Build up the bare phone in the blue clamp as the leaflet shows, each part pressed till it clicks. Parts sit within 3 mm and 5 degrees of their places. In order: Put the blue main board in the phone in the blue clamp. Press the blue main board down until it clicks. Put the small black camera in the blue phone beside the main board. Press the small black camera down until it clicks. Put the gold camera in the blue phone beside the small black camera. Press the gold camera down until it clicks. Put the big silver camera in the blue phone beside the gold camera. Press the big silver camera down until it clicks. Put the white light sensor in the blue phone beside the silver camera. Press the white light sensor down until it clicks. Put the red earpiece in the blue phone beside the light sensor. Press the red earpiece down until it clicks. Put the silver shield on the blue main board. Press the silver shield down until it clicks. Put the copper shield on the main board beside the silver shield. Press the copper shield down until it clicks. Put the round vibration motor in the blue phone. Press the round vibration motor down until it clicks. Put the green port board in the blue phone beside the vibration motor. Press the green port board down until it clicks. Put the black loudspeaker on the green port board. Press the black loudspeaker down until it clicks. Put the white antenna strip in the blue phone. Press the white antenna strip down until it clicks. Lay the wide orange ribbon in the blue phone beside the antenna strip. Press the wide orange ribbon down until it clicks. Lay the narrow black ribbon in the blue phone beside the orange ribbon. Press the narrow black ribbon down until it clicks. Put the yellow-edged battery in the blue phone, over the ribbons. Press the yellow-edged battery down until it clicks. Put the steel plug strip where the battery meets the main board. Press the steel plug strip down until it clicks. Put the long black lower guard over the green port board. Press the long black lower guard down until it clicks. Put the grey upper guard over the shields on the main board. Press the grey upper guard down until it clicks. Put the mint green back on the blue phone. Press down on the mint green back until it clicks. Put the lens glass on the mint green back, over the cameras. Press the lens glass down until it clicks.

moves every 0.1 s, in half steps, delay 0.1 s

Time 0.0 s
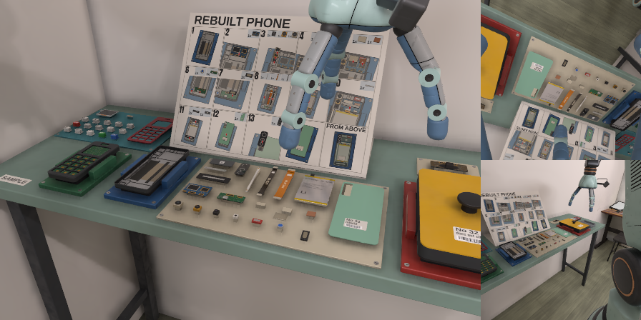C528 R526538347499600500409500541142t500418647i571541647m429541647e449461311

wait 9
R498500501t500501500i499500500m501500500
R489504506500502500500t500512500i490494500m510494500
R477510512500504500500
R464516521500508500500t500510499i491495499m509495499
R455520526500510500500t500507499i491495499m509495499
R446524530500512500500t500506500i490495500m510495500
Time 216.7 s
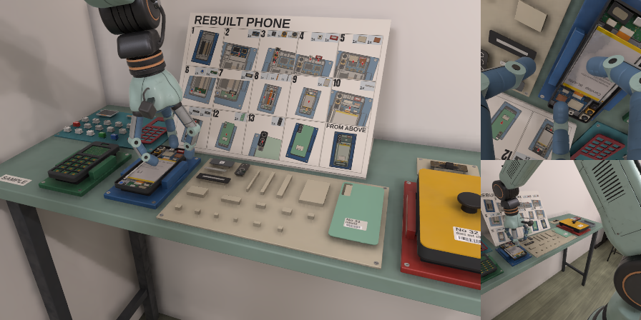C528 R466582414514599501412512545057t500464646i531518647m468518647e439473342

R545500517523524506500t500502500i499499500m501500500
R543500518521524505500t500503499i496498499m505497499
R541500519521524505500t500500501i500500501m500500501
R540500517521522505500t500503500i496498499m504498499
R539500514521520505500t500499501i501501501m498501501
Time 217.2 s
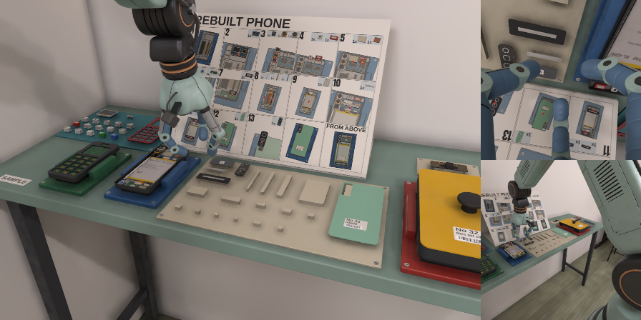C528 R478582420511598518424496565046t500469646i527515646m474515646e444473340

R529500512515516503500
R518500509510510502500
R506500503
hold
hold
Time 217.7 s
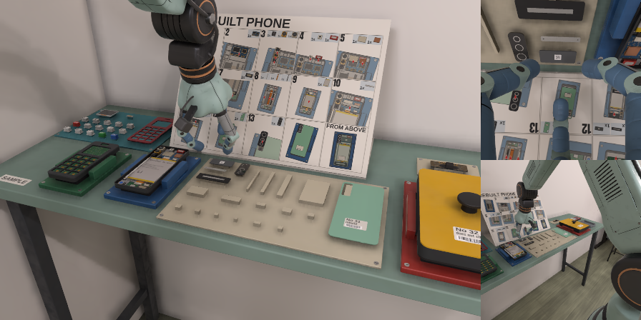C528 R485582423511595529433486573048t500468647i528516647m472516647e447474340

R500512500
R500526500
R500534500
R499536498
R499530498
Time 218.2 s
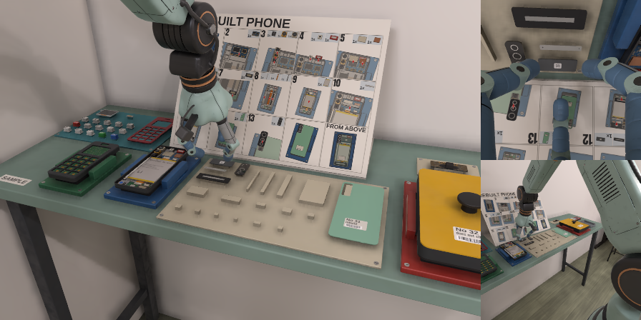C528 R485586423511595528433486573048t500468647i528516647m472516647e448475341

R500522500
hold
hold
hold
hold
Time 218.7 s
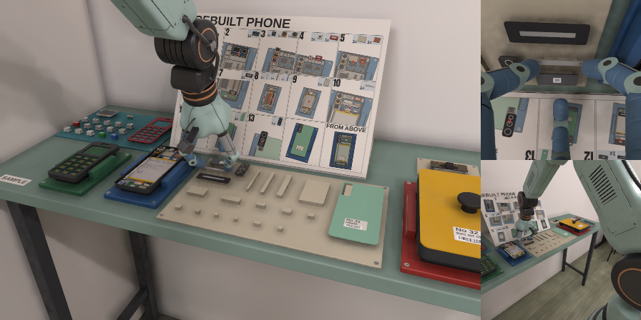C528 R484591423511595529433486573048t500468647i528516647m472516647e449477343

Rt500502499i497498499m503498499
hold
Ri498499499m502499499
Rt500501500i499499500m502499500
Rt500501500
hold
Rt500503501i498499501
Rt500501500i498499500m502499500
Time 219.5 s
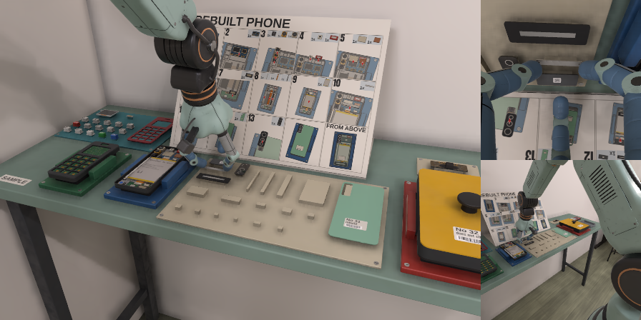C528 R484591423511595529433486573042t500471646i525514646m476514646e449477343

Rt500502500m501500500
Ri497498499m503499499
hold
hold
R498486501
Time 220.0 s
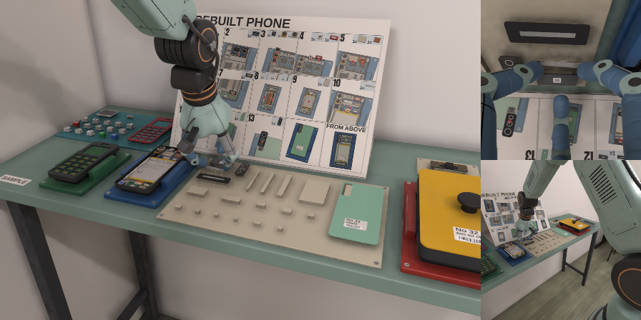C528 R484591423511595529433486573038t500472647i523514646m478513646e449477343

R492470502
R471462506500498500500
R446464510500496500500
R427476515500496500500
R421492516500494500500
